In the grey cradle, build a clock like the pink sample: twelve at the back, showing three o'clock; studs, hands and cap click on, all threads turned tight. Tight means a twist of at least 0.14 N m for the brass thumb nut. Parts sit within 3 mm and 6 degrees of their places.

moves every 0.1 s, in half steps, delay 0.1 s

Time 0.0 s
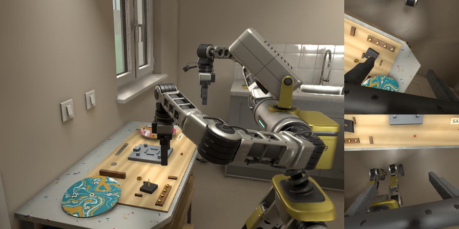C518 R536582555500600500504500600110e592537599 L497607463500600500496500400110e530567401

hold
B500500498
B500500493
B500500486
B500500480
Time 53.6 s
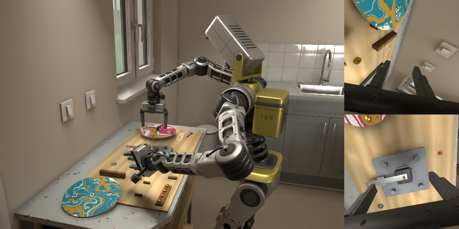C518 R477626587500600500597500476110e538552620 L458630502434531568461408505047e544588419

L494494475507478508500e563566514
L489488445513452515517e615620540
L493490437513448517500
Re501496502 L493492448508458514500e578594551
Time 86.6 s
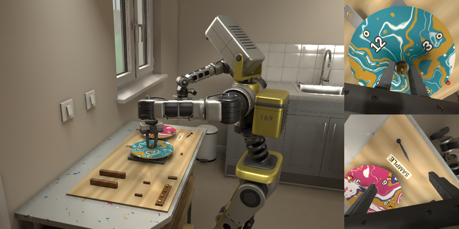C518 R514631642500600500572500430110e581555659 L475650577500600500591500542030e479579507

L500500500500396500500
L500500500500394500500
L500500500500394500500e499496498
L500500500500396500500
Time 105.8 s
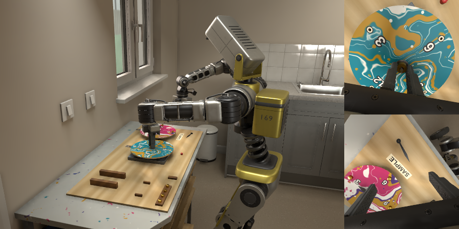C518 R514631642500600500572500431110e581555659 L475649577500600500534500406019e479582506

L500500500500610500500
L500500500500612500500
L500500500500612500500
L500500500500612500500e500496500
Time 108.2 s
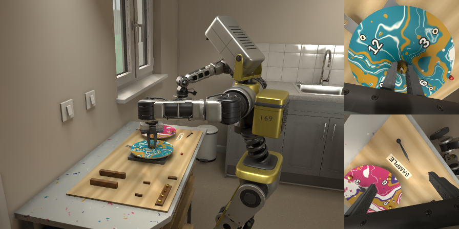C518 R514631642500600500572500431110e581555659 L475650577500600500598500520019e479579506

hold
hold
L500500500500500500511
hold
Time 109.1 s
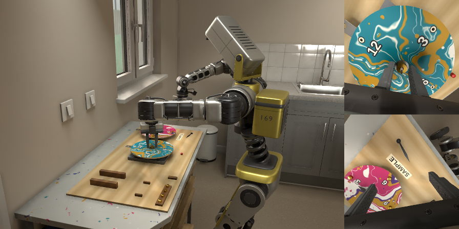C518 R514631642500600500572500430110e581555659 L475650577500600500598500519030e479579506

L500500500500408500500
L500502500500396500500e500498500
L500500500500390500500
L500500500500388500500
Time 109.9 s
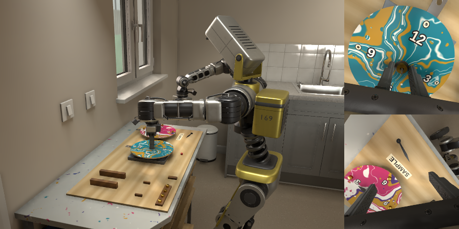C518 R514631642500600500572500431110e581555659 L475650577500600500488500599030e479579506

L500500500500388500500
L500500500500388500500
L500500500500390500500e500496500
L499500498500390500500
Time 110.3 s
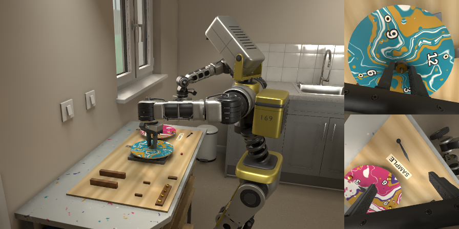C518 R514631642500600500572500431110e581555659 L475650577499600500418499557030e479580506

L500500500500388500500
L500500500499388498500
L500500500499388498500e501502502
L500500500500388500500
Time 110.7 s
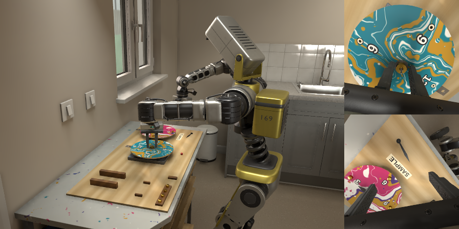C518 R514631642500600500572500431110e581555659 L475650577500600500403500476030e479580506

L500500500501388502500
L500502500500388500500e500500500
L500500500500390500500
L500498500500390500500
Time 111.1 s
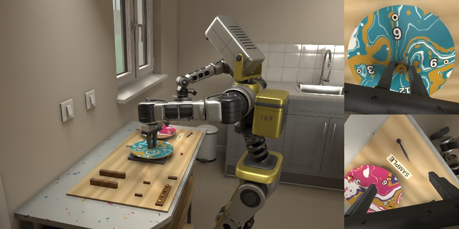C518 R514631642500600500572500430110e581555659 L475650577500600500454500411030e479581506

L500500500500388500500
L500500500500390500500e500500500
L500500500500408500500
L500500500500430500500
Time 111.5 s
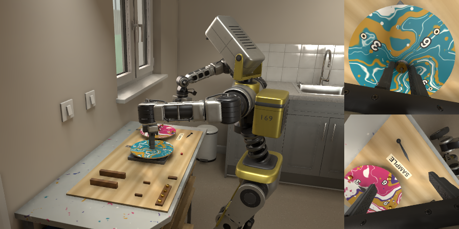C518 R514631642500600500572500430110e581555659 L475650577500600500535500406030e479581506

L500500500500460500500
L500500500500486500500
hold
hold
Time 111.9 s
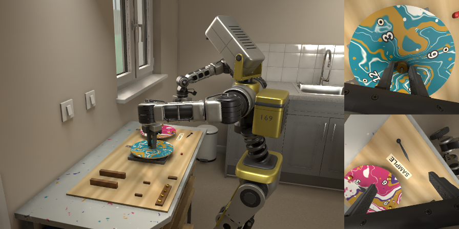C518 R514631642500600500572500430110e581555659 L475650577500600500564500424030e479582506

L500500500500500500470
hold
hold
hold
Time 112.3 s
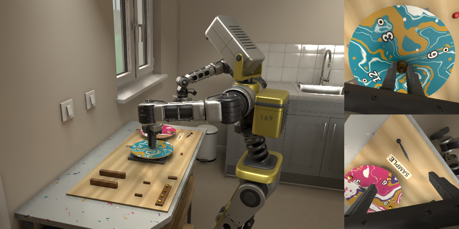C518 R514631642500600500572500431110e581555659 L475650577500600500565500424020e479582506

L500500500500520500500
L500500500500552500500
L500500500500580500500e499494498
L500500500500598500500
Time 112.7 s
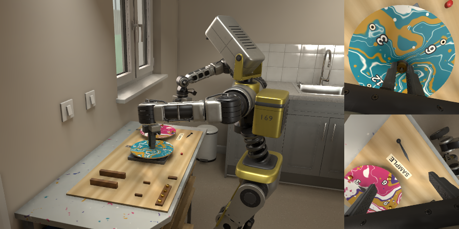C518 R514631642500600500572500431110e581555659 L475650577500600500542500409020e479582506

L500500500500608500500
L500500500500610500500e500496500
L500502500500610500500
L500502500500610500500e499492504
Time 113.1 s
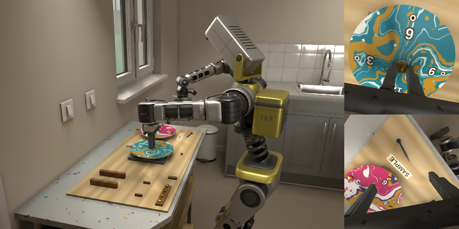C518 R514631642500600500572500431110e581555659 L475650577500600500464500407020e479581506

L500502500500610500500
L499502498500610500500
L499502498500608500500
L499502498500608500500e499494498
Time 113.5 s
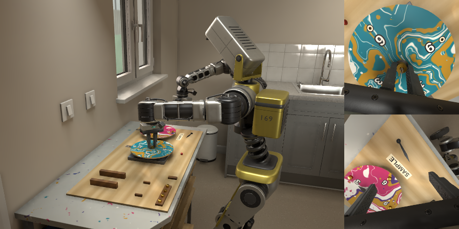C518 R514631642500600500572500431110e581555659 L475650577500600500407500464020e479580506

L499502498500610500500
L499502498498610501500
L499502498498610501500
L499502498500610500500e500498500
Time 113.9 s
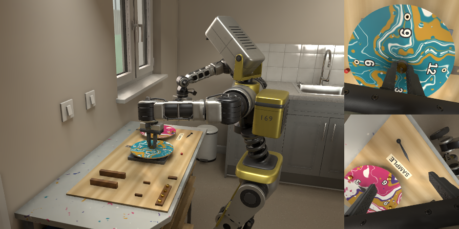C518 R514631642500600500572500430110e581555659 L475650577500600500411500545020e479580506

L499502498500610500500
L499502498500610500500
L498502499500610500500e499494504
L498502501500608500500
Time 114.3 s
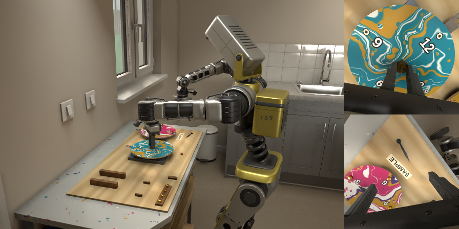C518 R514631642500600500572500430110e581555659 L475650577500600501474499596020e479580506

L498502501501598502500
L498502501501582502500
L498502501500562500500
L498502501500542500500
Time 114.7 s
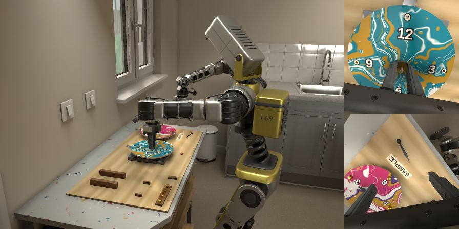C518 R514631642500600500572500431110e581555659 L475650577500600500540500591020e479579506

L498502501500524500500
L498502501500510500500
hold
hold
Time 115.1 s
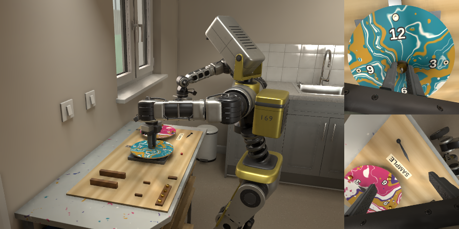C518 R514631642500600500572500431110e581555659 L475650577500600500554500584020e479579506

L498502501500504500500
L498504501500508500500
L498504501500510500500
L498506501500508500500
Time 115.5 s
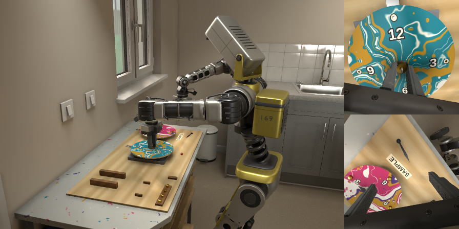C518 R515631642500600500572500430110e581555659 L475650577500600500558500582020e479579506

L498506501500504500500
hold
hold
L498506501501504502500
L498506501501510502500
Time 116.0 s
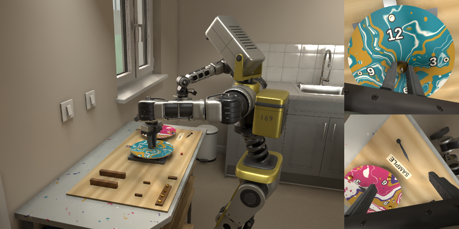C518 R515631642500600500572500430110e581555659 L475650577500600500560500580020e479579506

L498506501500510500500e500492500
L498506501500508500500e500492500
hold
hold
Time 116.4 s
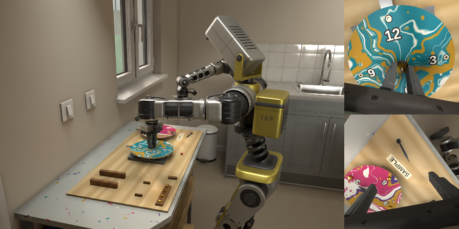C518 R515631642500600500572500430110e581555659 L475650577500600500565500576020e479578506

L500506500500502500512
hold
L498504501500500500500
hold
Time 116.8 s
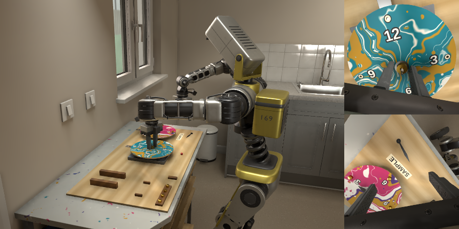C518 R514631642500600500572500431110e581555659 L475651577500600500566500575032e479579506

L501498502
hold
hold
hold
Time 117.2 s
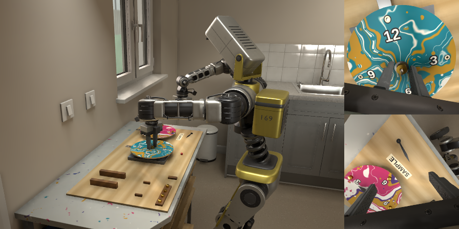C518 R514631642500600500572500431110e581555659 L475650577500600500566500575032e479579507

L502480493
L505462482
L513468454
L522484427500502500497
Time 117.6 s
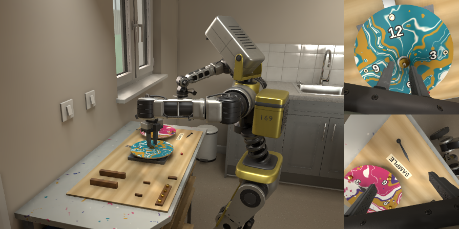C518 R514631642500600500572500431110e581555659 L476645574500600500566500575032e478576504

L527498410
L528506406
L526508406499502498500
L528508406
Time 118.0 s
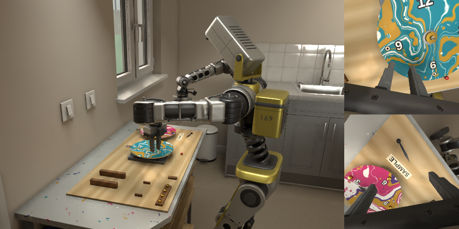C518 R514631642500600500572500431110e581555659 L482645554500600501566500575029e478575486

L528510406498502501500e519494411
L528510406498502501500
L526508408
L526510406499502498497
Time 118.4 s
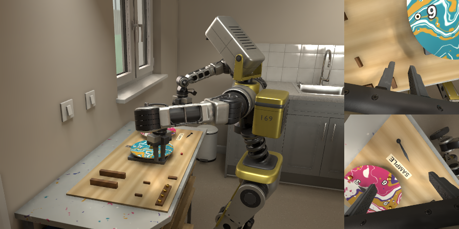C518 R514631642500600500572500430110e581555659 L488647533500600501568500574029e482574466

L528510406
L528508408500502500500
L526508413
L524508420498502501500
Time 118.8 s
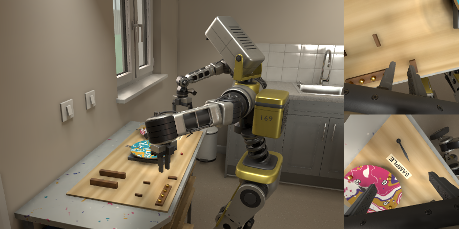C518 R514631642500600500572500431110e581555659 L494649513500600501569499573026e494575445

L518506436
L512504457
L506502479
hold
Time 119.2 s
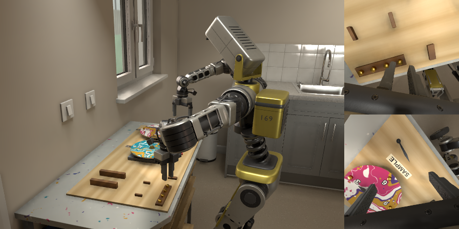C518 R514631642500600500572500430110e581555659 L498650501500600500569500572026e507575432

hold
hold
hold
L499516498
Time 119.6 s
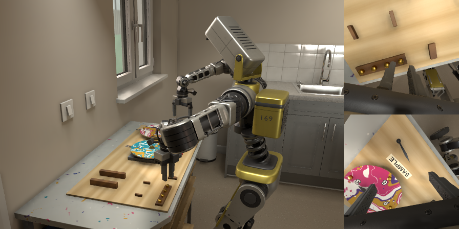C518 R514631642500600500572500430110e581555659 L498650500500600500569500572026e508575432

L499532498
L499536498
L500530500
L500522500
